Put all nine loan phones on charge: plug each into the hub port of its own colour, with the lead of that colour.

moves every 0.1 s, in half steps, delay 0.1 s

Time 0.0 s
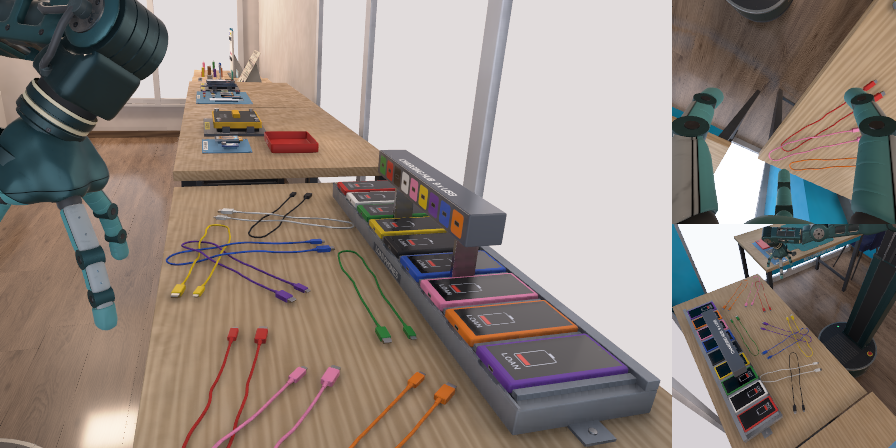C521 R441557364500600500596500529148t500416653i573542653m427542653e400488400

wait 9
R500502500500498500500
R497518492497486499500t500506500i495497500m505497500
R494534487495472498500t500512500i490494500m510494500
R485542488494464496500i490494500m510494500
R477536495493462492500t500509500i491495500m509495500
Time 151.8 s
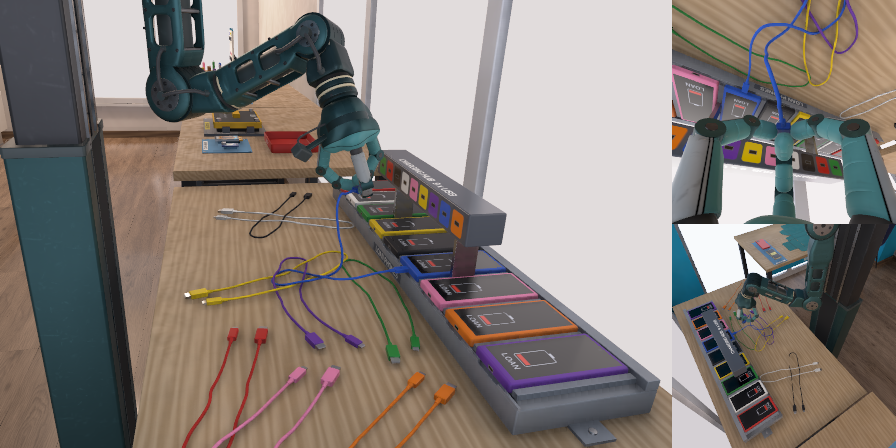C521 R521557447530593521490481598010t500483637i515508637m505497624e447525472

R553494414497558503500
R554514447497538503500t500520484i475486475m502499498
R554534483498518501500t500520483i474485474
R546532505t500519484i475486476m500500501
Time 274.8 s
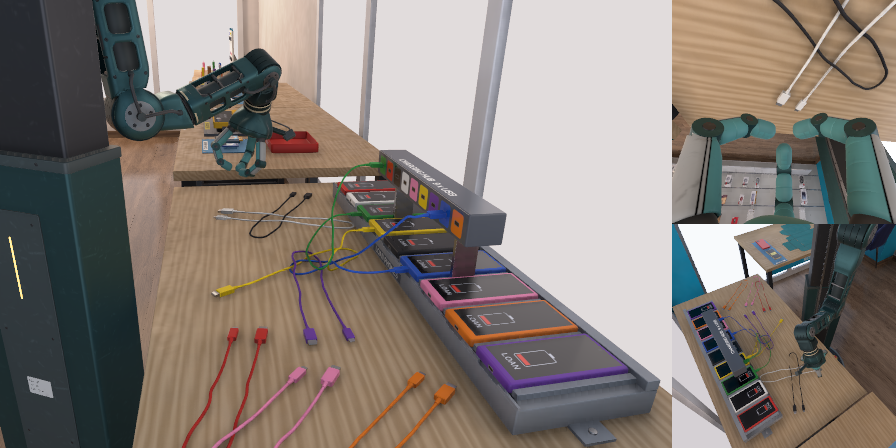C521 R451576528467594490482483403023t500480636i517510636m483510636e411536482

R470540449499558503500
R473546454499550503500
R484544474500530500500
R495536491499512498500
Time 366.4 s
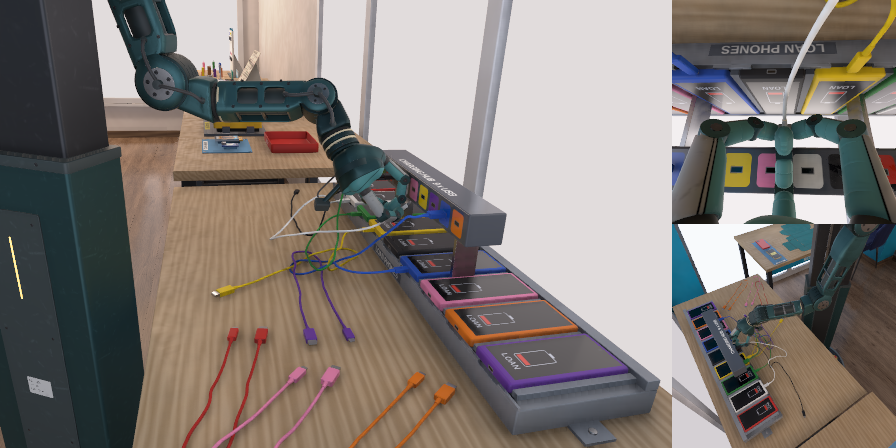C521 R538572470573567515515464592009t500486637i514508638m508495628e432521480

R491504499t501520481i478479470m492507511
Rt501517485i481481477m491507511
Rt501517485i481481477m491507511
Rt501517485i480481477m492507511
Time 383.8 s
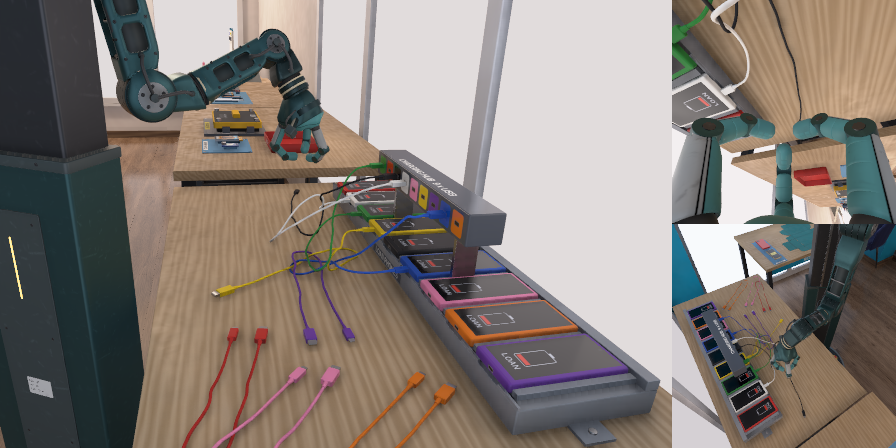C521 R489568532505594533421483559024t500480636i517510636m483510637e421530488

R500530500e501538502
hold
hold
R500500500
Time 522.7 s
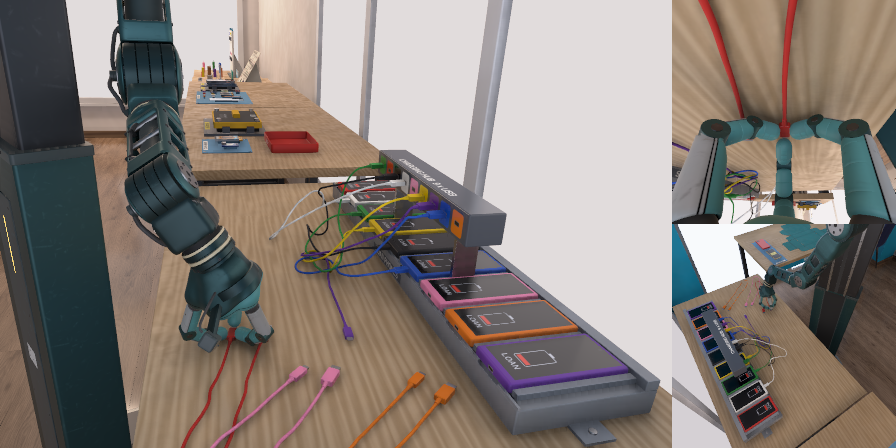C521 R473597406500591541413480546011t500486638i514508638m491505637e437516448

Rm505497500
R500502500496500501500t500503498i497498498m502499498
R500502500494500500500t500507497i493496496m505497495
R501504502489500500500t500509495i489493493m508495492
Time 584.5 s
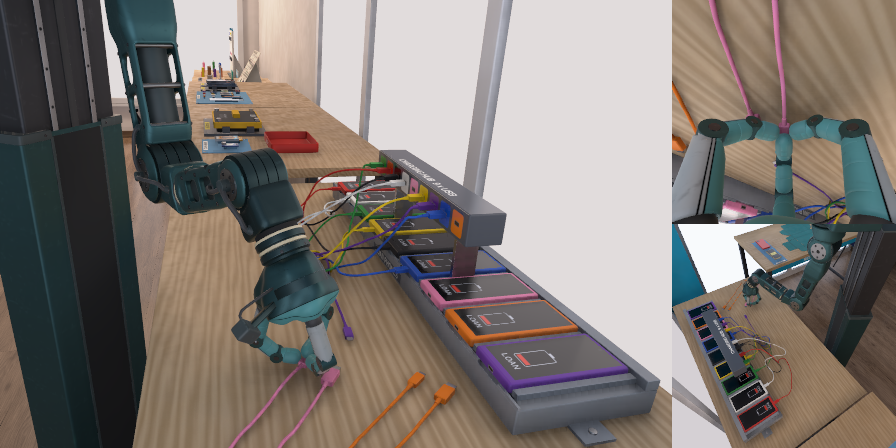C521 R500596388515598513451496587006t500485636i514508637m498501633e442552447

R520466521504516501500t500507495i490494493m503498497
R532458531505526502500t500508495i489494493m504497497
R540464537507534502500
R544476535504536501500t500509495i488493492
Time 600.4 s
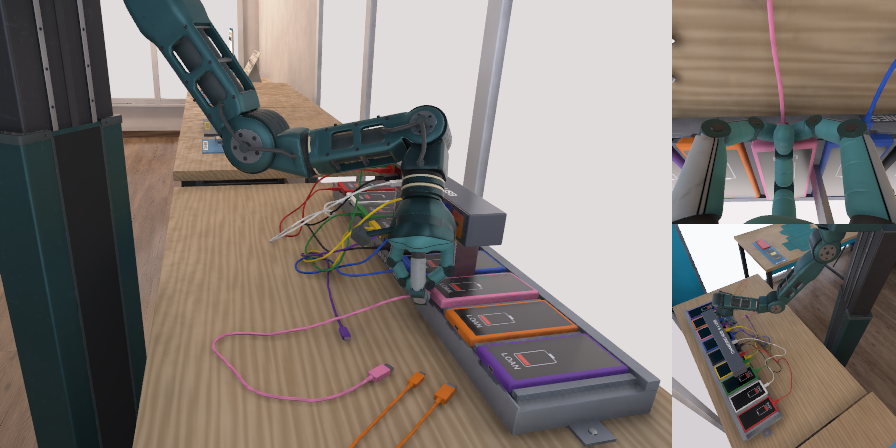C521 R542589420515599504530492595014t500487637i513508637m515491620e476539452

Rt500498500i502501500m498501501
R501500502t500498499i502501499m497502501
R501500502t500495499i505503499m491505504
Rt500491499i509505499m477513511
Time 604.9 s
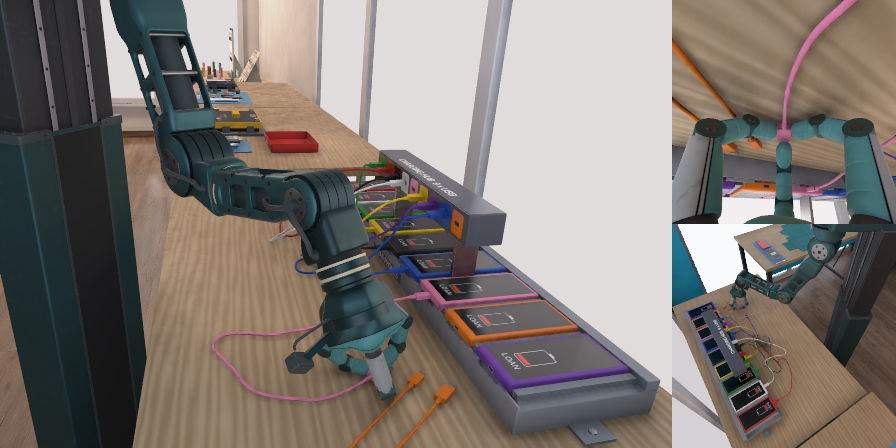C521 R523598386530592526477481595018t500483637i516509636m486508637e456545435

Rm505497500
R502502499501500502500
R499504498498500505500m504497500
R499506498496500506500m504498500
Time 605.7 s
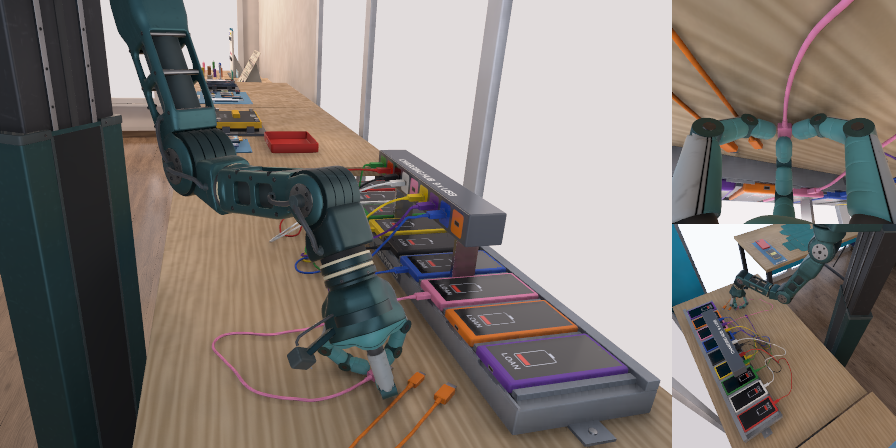C521 R523598385527593523478482596014t500481636i517510636m494503635e457544435

R498508501t500507497i491495495m505497496
Rt500511493i487492490m510494491
Rt500510494i486492490m510494492
Rt500511494i485492490
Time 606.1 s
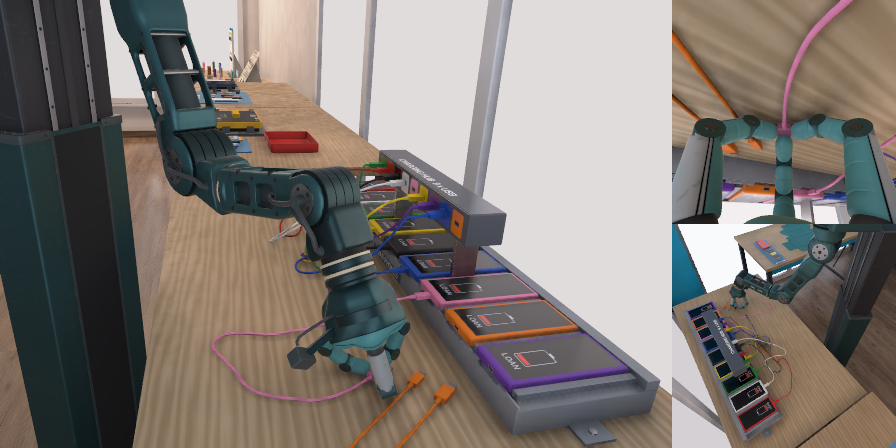C521 R523598386527593523478482596007t500483636i516509636m501500630e457545436

Rm503498499
hold
Rt500511493
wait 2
R500504500
R500502500
R500498500
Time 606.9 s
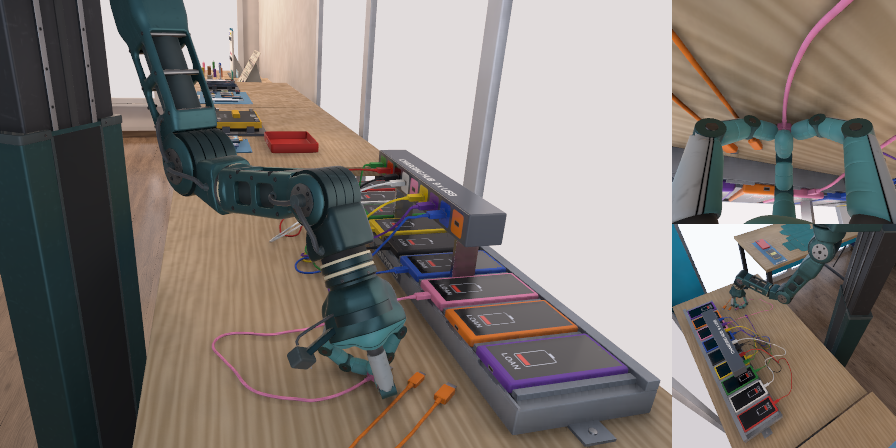C521 R523598385527593523478482596011t500483636i516509636m505497627e457545435

R500492500
R500484500
R500480500
R500482500
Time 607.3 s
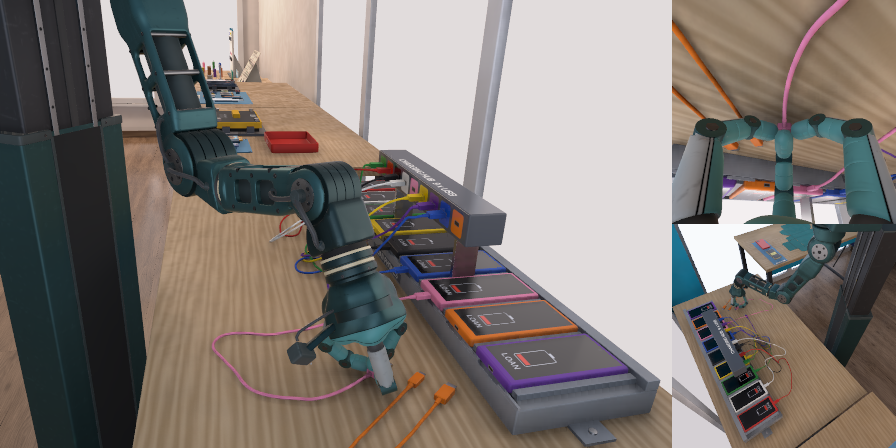C521 R523595385527593524478482596011t500484636i516509637m505497627e457544435

R501490502
hold
hold
hold
R500496500
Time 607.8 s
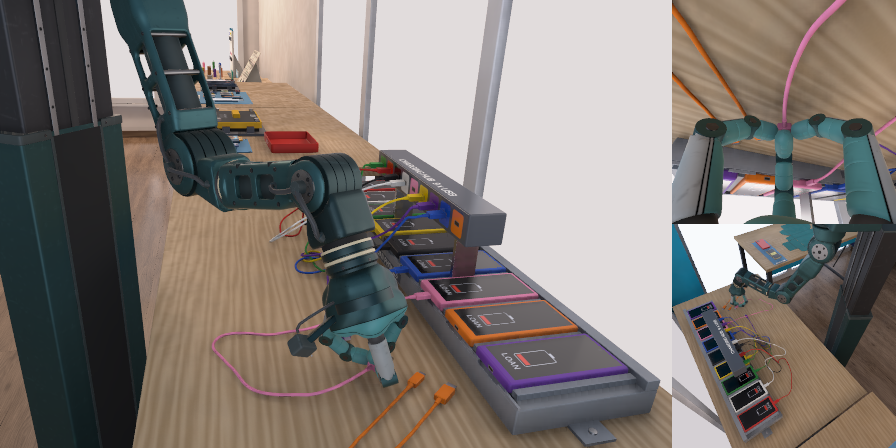C521 R523594386527593524478482596011t500484636i516509637m505497627e457544435

R500484500e500486500
R500468500e500468500
R500454500e500456500
R500446500e502454499
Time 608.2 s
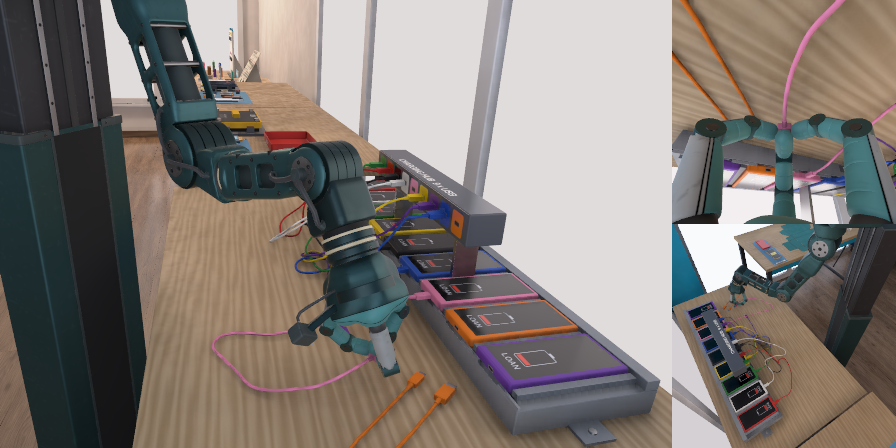C521 R523588386527593524478482596011t500484636i516509637m505497627e457539435

R500446500e502456499
R500454500e500458500
R500462500e500458500
R500460500e500458500
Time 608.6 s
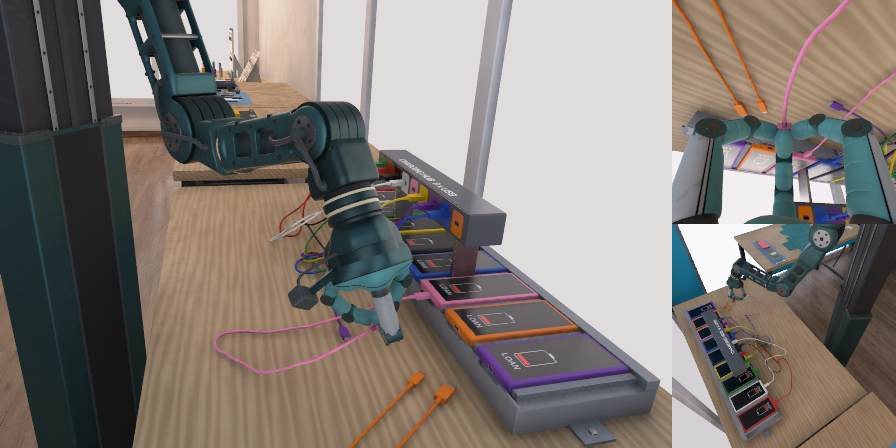C521 R523578386527593524478482596011t500484636i516509637m505497627e457530435

R500460500e500458500
R500460500e500458500
R500468500e498458501
R500480500e498468501
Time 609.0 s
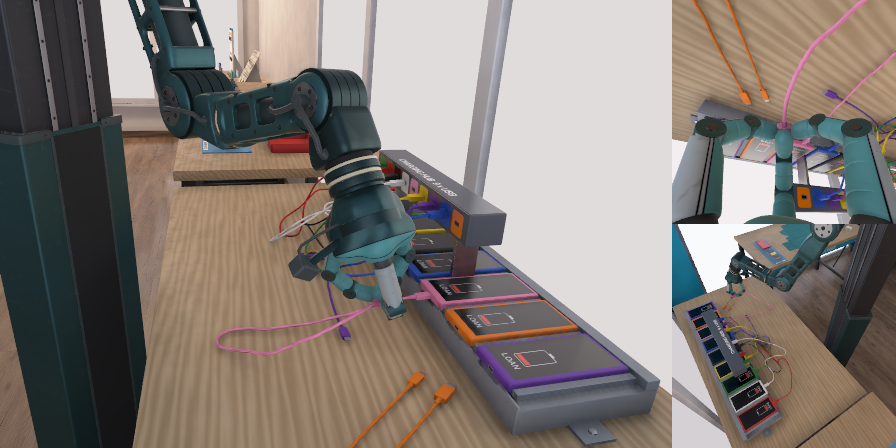C521 R523570386527593524478482596011t500484636i516509637m505497627e457521435

hold
hold
hold
R500498500
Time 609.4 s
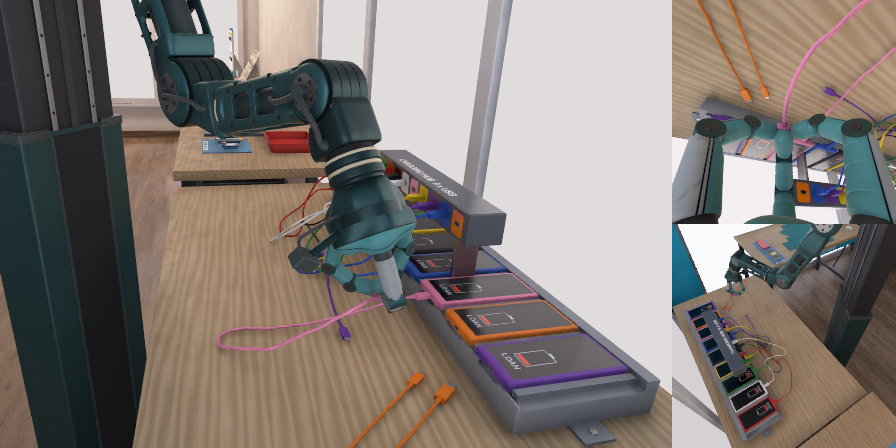C521 R523569386527593524478482596011t500484636i516509637m505497627e457519435

hold
R504492511500504500500t500512492i483491487m501499499
R513484525500510500500t500512491i483491486m502499498
R521474543500518500500i482491486
R529464558501524497500
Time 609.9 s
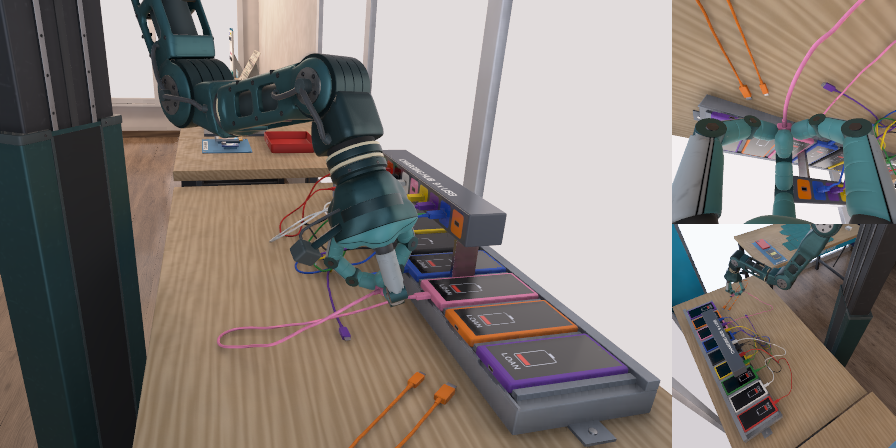C521 R524567389528593522482482597012t500484636i516509637m506496626e457520438

R534460567501528497500
R534458567501528497500
R534460567502528499500
R534460567502528499500
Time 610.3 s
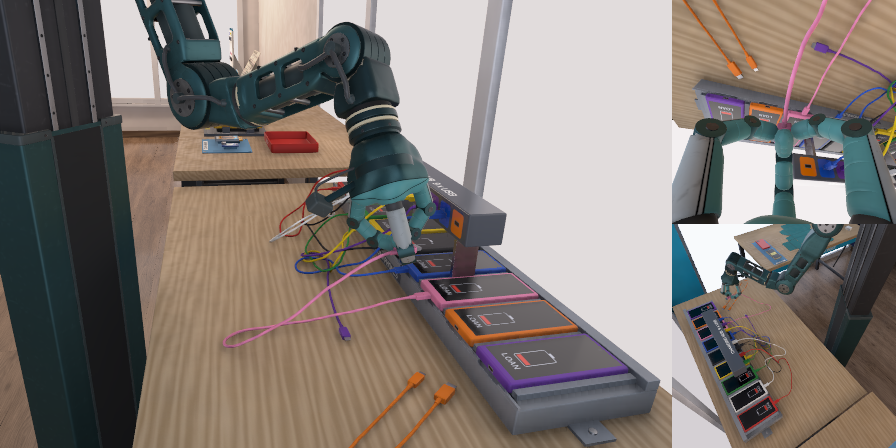C521 R531558402534593516502482598012t500484636i516509637m507496625e460521445

R537462563502526499500
R536464561501524497500
R539472552501520497500
R544482540502514499500
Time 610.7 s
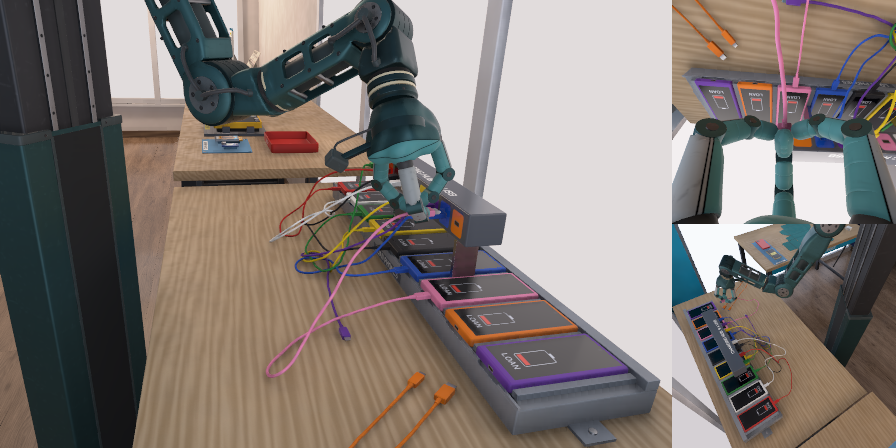C521 R539551415538592510520481596012t500484636i516509637m507496625e465520450

R545494527
R544502516
R539506510500500500500
R534506507
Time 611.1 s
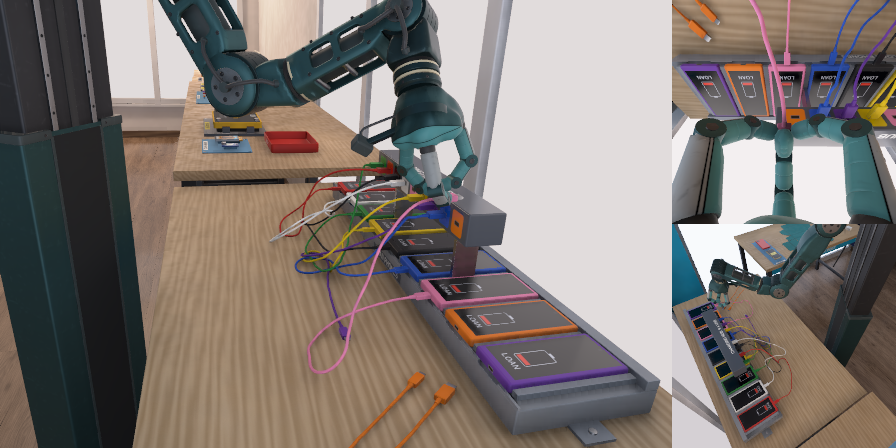C521 R548550420538592509524481595012t500484636i516509637m507496625e472516451

R523502505
R510500503
hold
hold
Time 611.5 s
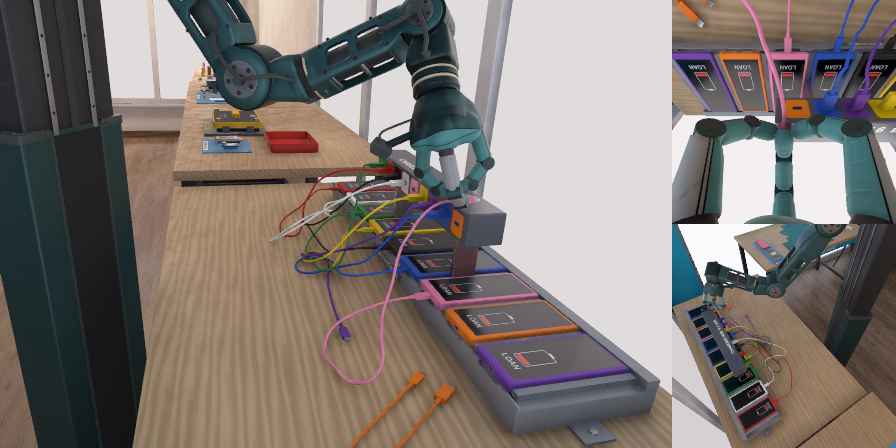C521 R552550421538592509524481595012t500484636i516509637m507496625e474515451

hold
hold
hold
R505506502499502503500t500511492i484492488m498501502
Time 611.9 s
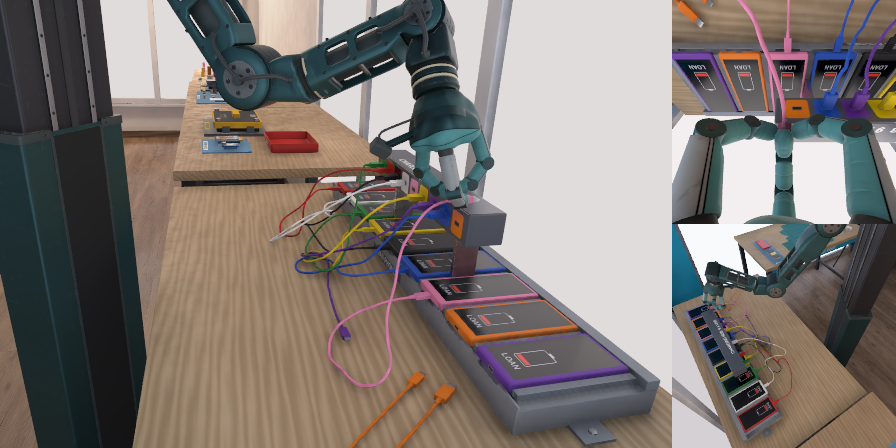C521 R552550421538592509524481595012t500484636i516509637m507496625e474515451

R511512502498502507500t500508495i488494492m495503505
R511514502498500507500t500506496i491496494m493504506
R509512501500500506500t500504497i492497495m493504506
R507510502499500504500i494498496m494503504
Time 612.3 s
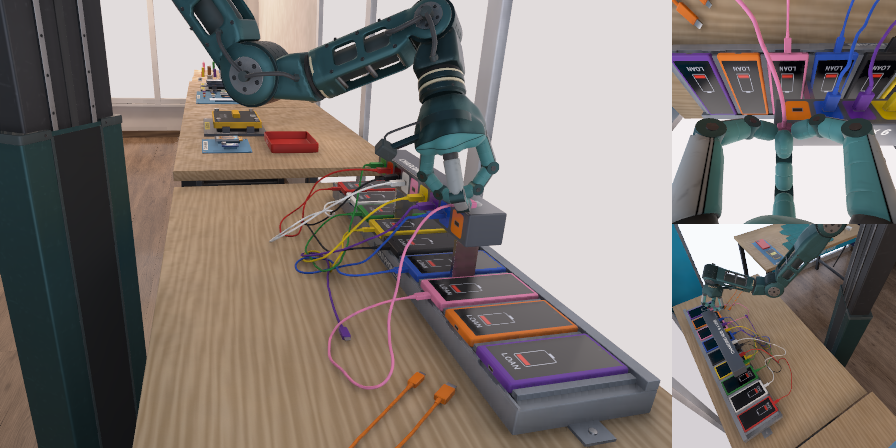C521 R554553422534594508525483595008t500484636i516509637m502499630e477513451

R504508501t500503498i495498497m495503503
R500508500t500502499i496499498
R498508501i496499498m497502502
R500512500501500497500t500501499i497500498
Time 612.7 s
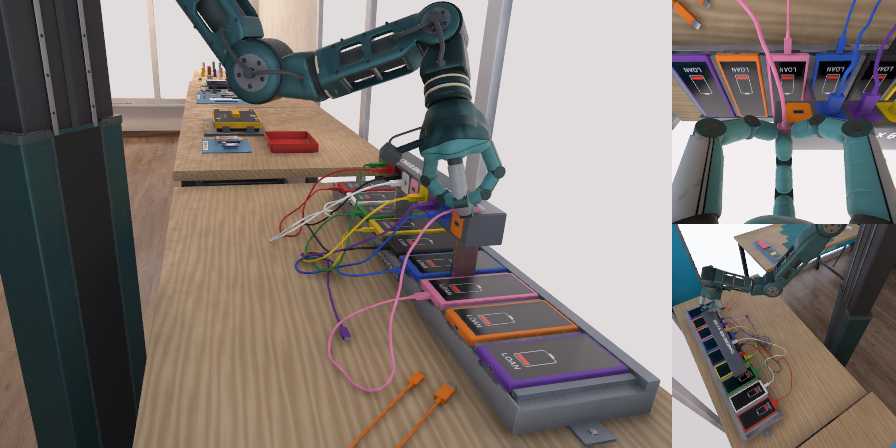C521 R554554422533594508526483595008t500483636i516509637m498501632e478513451

R500514500i497500499m497502503
R500516500501500497500i497500499m497502504
R500520500i497500499
R503520501i497500499
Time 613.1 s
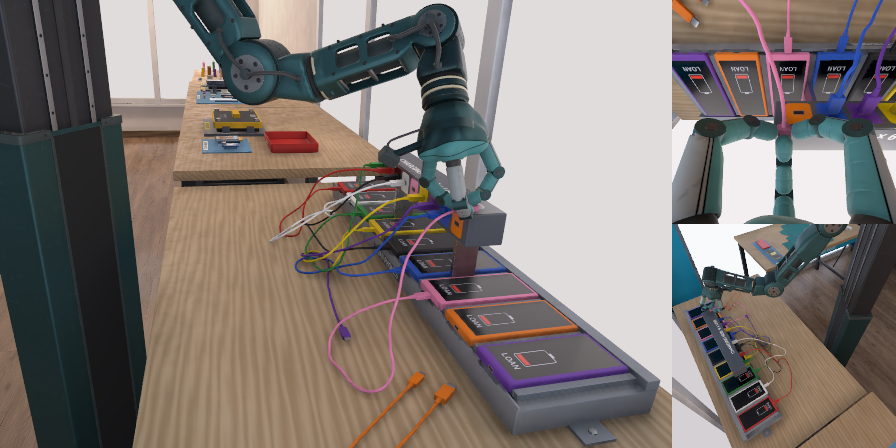C521 R554555422536593508525482595009t500483636i516509636m497501631e477513451

R503522501502502499500i497500499m496502506
Ri497500499
R500520500501500502500i498500499
Ri498500499
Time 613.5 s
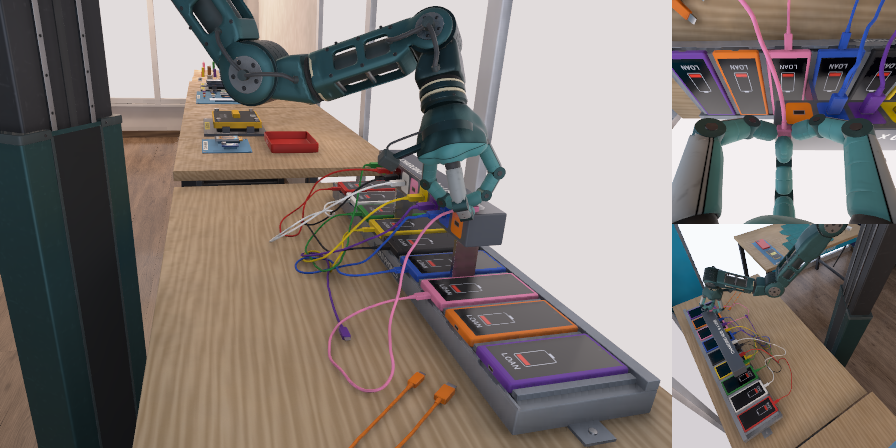C521 R555555422537593508526482595008t500483636i515509636m498501629e477513451

Ri498500499
Ri498500499
hold
Ri497499499
Rt500504498i494498497m499501506
R500520500t500506496i491496494m501499504
Rt500507496i490495494m502499504
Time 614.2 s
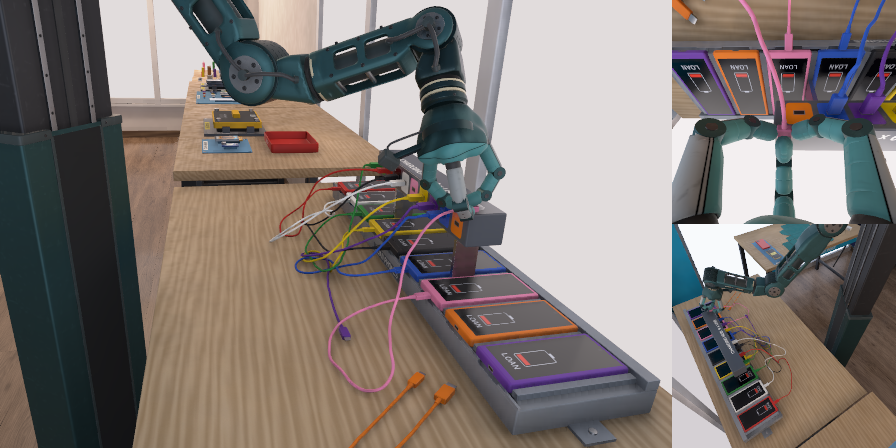C521 R555555422537593508525482595008t500484636i515509636m498501629e477513451

Ri490495493
Ri490495494
R500516500t500507495i490495493m499501506
R500512500i490495493m497502507
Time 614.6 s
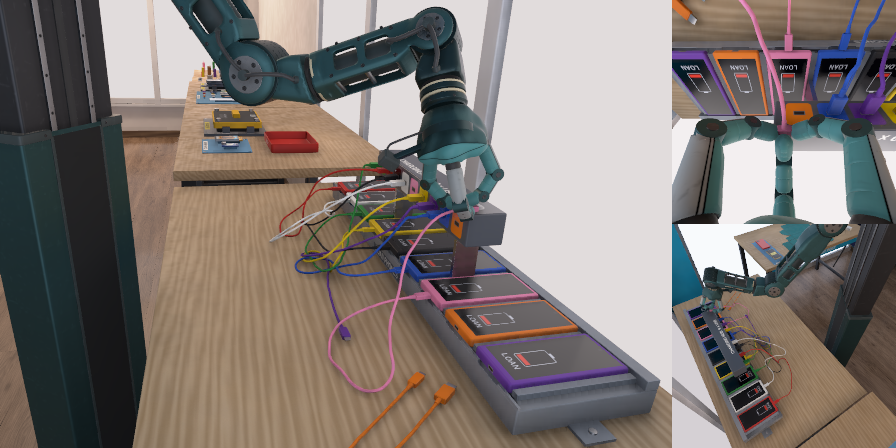C521 R555555422537593508525482595006t500484635i515509636m501500628e477513451

R498506501502500499500
R498498501i490495493m496502508
R496492499501500497500
R493486498i489495492m496502508
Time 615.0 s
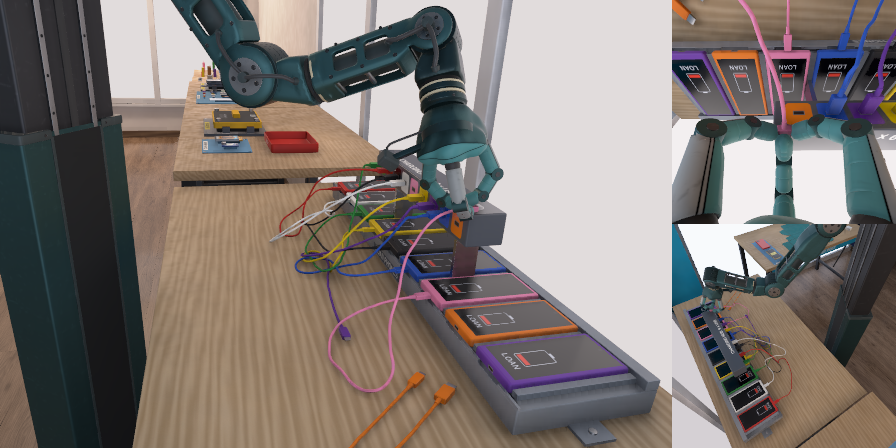C521 R555555422537592509525481595006t500484636i515509636m501500628e476514451

R490484497501500496500
hold
hold
hold
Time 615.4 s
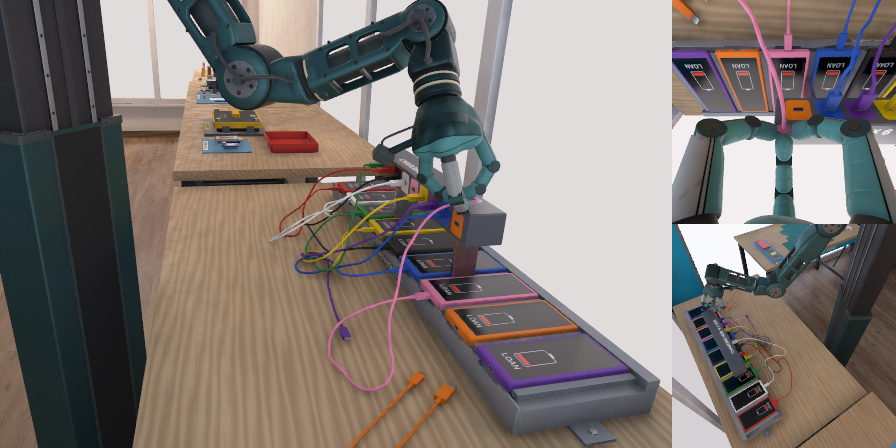C521 R553552421539592509525480595006t500484636i515509637m501500629e475515451

R501500502t500508493i489495491
hold
hold
hold
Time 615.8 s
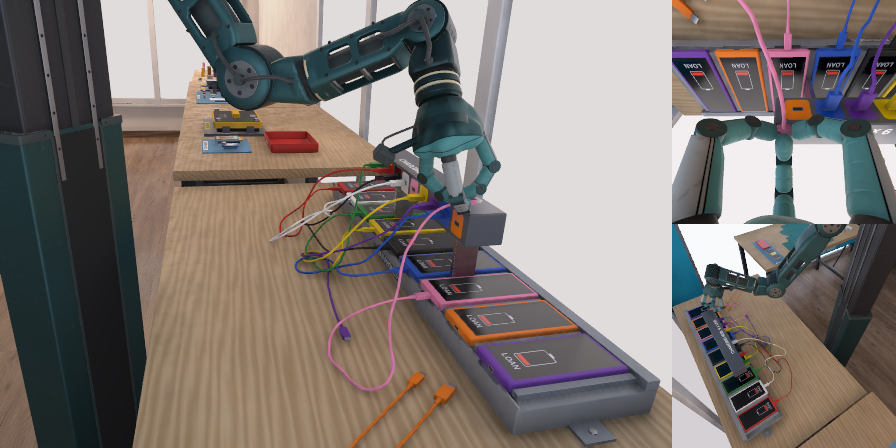C521 R554552422539592509525480595006t500484636i515509636m501500629e475515451

hold
R485504495502500493500
R473508490505500485500t500514488i482490483m502499504
R464510489507502483500t500520481i474486472m511494496
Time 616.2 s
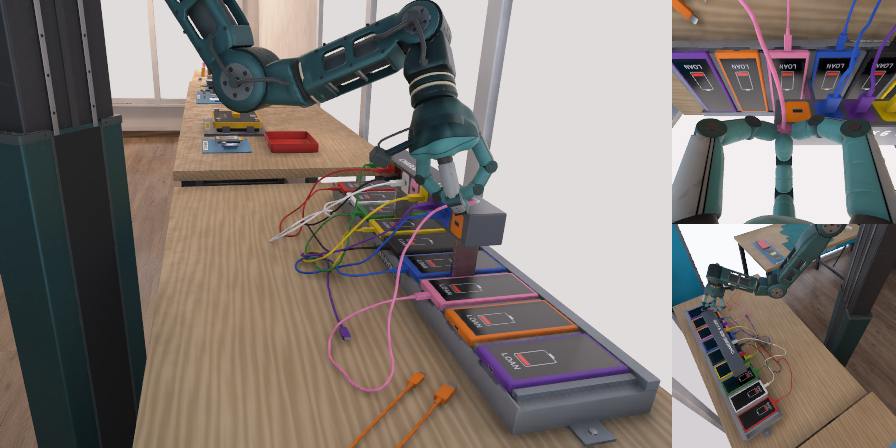C521 R551553421543590511524477594006t500484636i515509636m501499628e470518451

R467510490507502483500t500523477i472484466m514492492
R472520493505500483500t500524477i471483465m511494496
R482532496502500487500i471483467m502499505
R490538497502500489500t500522480i471483468m495503511
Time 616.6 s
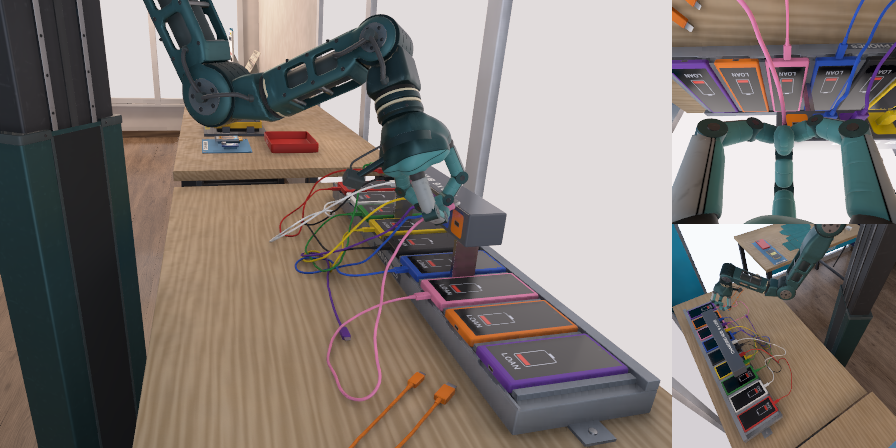C521 R545557419553584513521472594013t500487634i514508635m514492622e460523452

R497540499504500488500
R502540499504500486500i471482467
R503538501503502484500t500523478i472482465m494504509
R505536502503500484500i472482465m493504510
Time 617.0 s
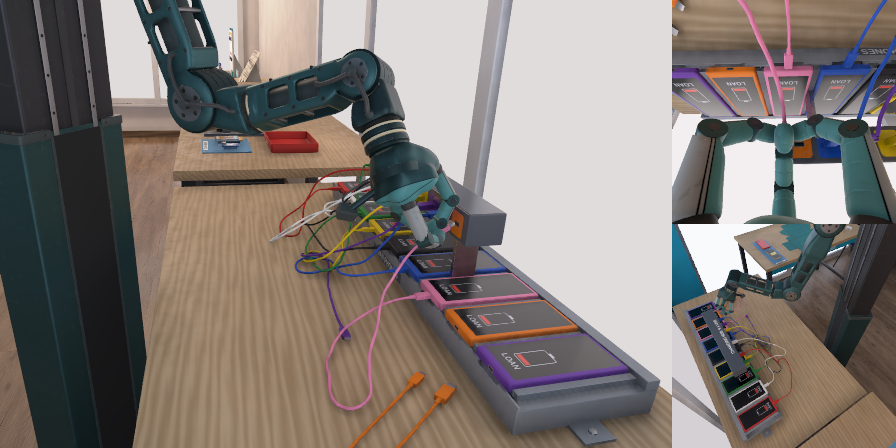C521 R546565419561578515519467593013t500487634i514508635m514492624e454525453

R507534502503500484500t501523478i472481465m493505511
R507534502504500486500i472481464m492505511
R507530502504502486500t501523477i472481464m492506512
R504516501t501523477i472481464
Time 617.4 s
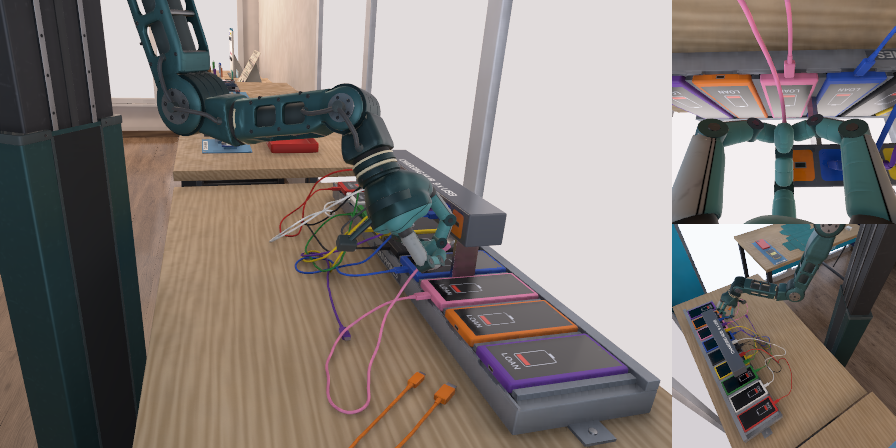C521 R548572420569570517515463592013t500487634i514508635m514492624e451526454

Rt501523477i472481464m492506512
R500500500t501523477i472480463m491506512
Rt501523477i472480463m491506512
Rt501523476i472480462
Rt501523476i473480462m491506512
Rt501523476i473480462m491506512
Rt501523476i473480462m491506512
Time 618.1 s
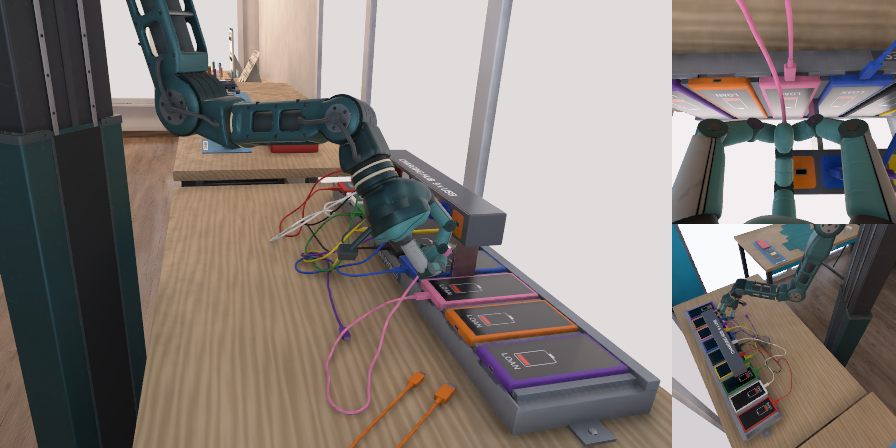C521 R548572420570570517515463592013t500487634i514508635m514492624e450526454

R503502501504498499500t501523476i473480462m491506512
R509506501509494497500t501523476i473480462m491506512
R515508501509494497500t501523476i473479462m491506512
R516506503t501523476i473479461m491506512
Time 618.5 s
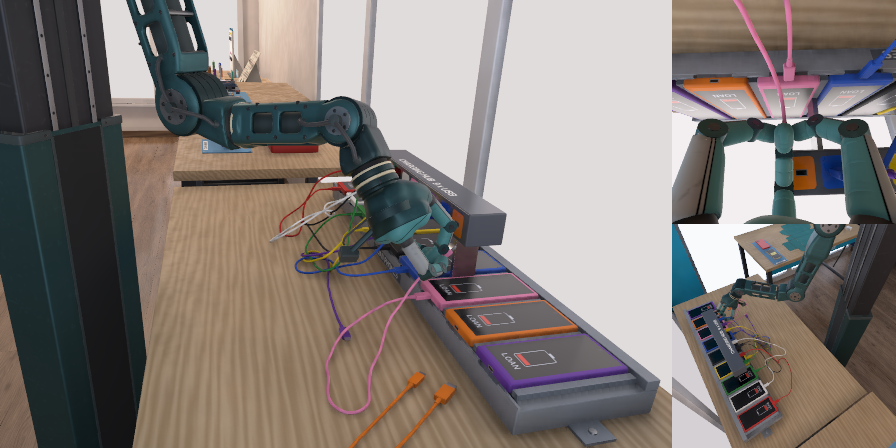C521 R549573420570568521512459590013t500487635i514508635m514492625e452526453

R514502504502500499500t501523476i473479461m491506512
Rt501523476i473479461m491506512
Rt501523476i473479461m491506512
R500498500t501523476i473479461m491506512
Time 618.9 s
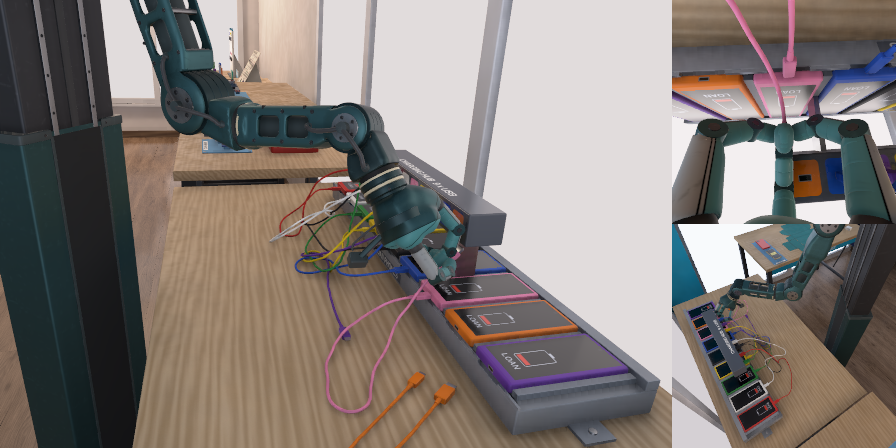C521 R551574421571567523511458590013t500487635i514508635m513492625e453525452

Rt501523476i473479461m491506512
Rt501523476i473479461m491506512
Rt501523476i473479461m491506512
Rt501523476i473479461m491506512
Rt501523476i473479461m491506512
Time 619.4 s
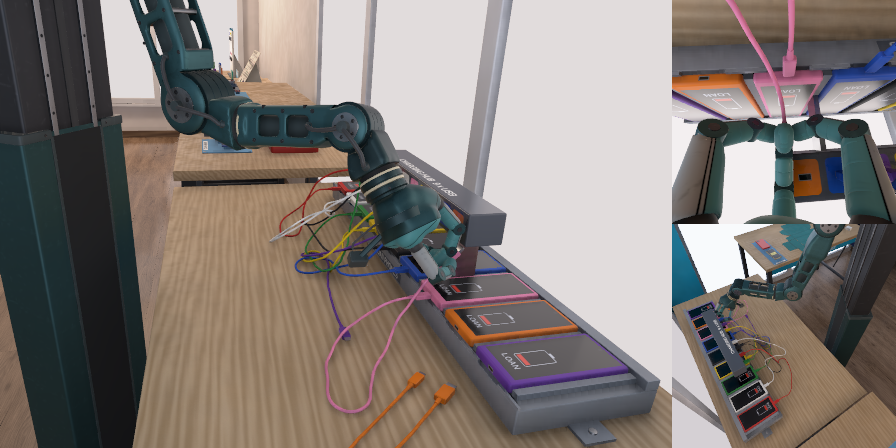C521 R551574421571567523512458590013t500487635i514508635m513492625e453525452

Rt501523476i473479461m491506512
Rt501523476i473479461m491506512
Rt501523476i473479461m491506512
Rt501523476i473479461m491506512
Rt501523476i473479461m491506512
Rt501523476i473479461m491506512
Rt501523477i473479462m491506512
Rt501523477i473479462m491506512
Rt501523477i473479462m491506512
Rt501523476i473479461m491506511
Rt501523476i473479461m491506511
Rt501523477i473479462m491506512
Rt501523477i473479462m491506512
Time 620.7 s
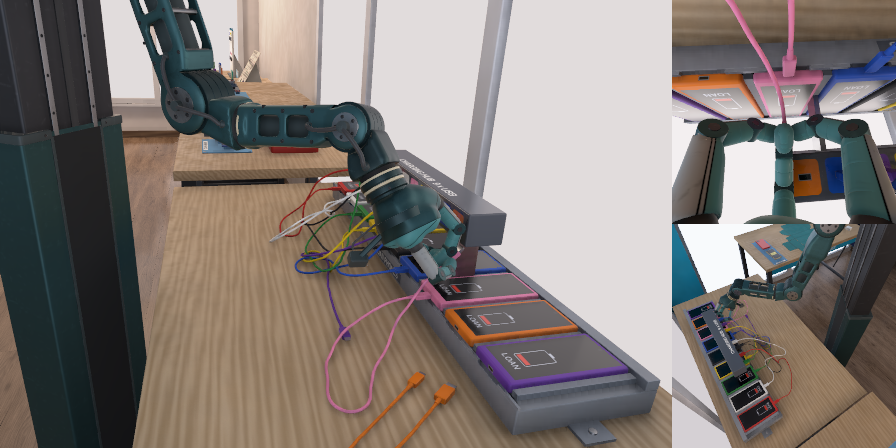C521 R551574421571567523512458590013t500487635i514508635m513493625e453525452

Rt501523477i473479462m491506512
Rt501523477i473479462m491506512
Rt501523477i473479462m491506512
Rt501523477i473479462m491506512
Rt501523477i473479462m491506512
Rt501523477i473479462m491506512
Rt501523477i473479462m491506512
Rt501523477i473479462m491506512
Rt501523477i473479462m491506512
Rt501523477i473479462m491506512
Rt501523477i473479462m491506512
Rt501523477i473479462m491506512
Rt501523477i473479462m491506512
Rt501523477i473478462m491506512
Rt501523477i473478462m491506512
Rt501523477i473478462m491506512
Rt501523477i473478462m491506512
Rt501523477i473478462m491506512
Rt501523477i473478462m491506512
Rt501523477i473478462m491506512
Rt501523477i473478462m491506512
Rt501523477i473478462m491506512
Rt501523477i474478462m491506512
Rt501523477i474478462m491506512
Rt501523477i474478462m491506512
Rt501523477i474478462m491506512
Rt501523477i474478462m491506512
Rt501523477i474478462m491506512
Rt501523477i474478462m491506512
Rt501523477i474478462m491506512
Rt501523477i474478462m491506512
Rt501522477i474479463m490507512
Rt501521479i475479466m488508514
Rt501521480i476479467m487509515
Rt501520480i477479468m487509515
R500498500t501520481i477479469m487509515
